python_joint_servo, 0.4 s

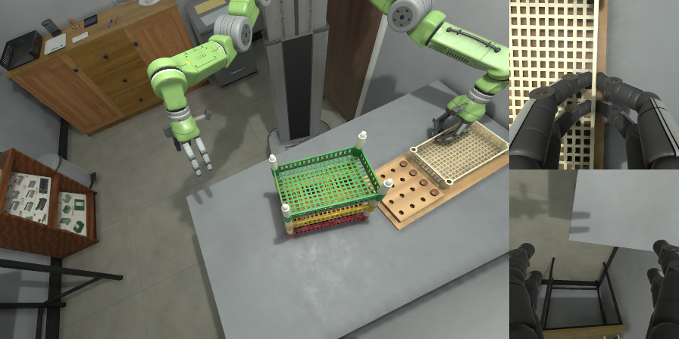R joints 34 -26 88 48 143 114 78, 469 -454 232, 25 -16 -96, 85 51 13, 126, tips 18 -74 147, 18 74 147, -18 74 147, -18 -74 147. L joints 37 -3 56 29 53 -106 14, 467 387 40, 12 -32 -94, -94 -33 -1, 0, tips 18 6 146, 18 -7 147, -18 -7 146, -18 6 146. Torso joints 812. Base. Camera 903 -206 807, -51 -9 -86, 13 97 -18
right.servo_j([0.589, -0.457, 1.544, 0.840, 2.490, 1.991, 1.369])
right.gripper.move(0.126)
right.move_thumb(0.018, -0.074, 0.147)
right.move_index(0.018, 0.074, 0.147)
right.move_middle(-0.018, 0.074, 0.147)
right.move_ring(-0.018, -0.074, 0.147)
left.servo_j([0.648, -0.046, 0.969, 0.501, 0.919, -1.852, 0.238])
left.gripper.move(0.000)
left.move_thumb(0.018, 0.006, 0.146)
left.move_index(0.018, -0.007, 0.147)
left.move_middle(-0.018, -0.007, 0.146)
left.move_ring(-0.018, 0.006, 0.146)
torso.move(0.812)
base.move(0.000, 0.000, 0.000)

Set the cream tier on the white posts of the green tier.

right.servo_j([0.589, -0.456, 1.543, 0.839, 2.490, 1.991, 1.370])
left.servo_j([0.634, -0.187, 1.181, 0.563, 0.993, -1.973, 0.352])
left.move_thumb(0.018, -0.026, 0.124)
left.move_index(0.018, 0.038, 0.110)
left.move_middle(-0.018, 0.035, 0.112)
left.move_ring(-0.018, -0.035, 0.113)
